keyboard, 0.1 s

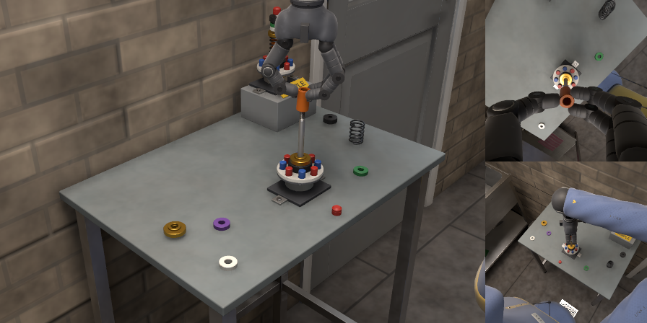R 111 476 1078, 0 100 1, 99 0 -15, 13, tips 0 -20 159, 15 16 160, -15 14 160. Camera 686, 0 50 87, 100 1 0

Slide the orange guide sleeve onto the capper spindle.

> f9 x13
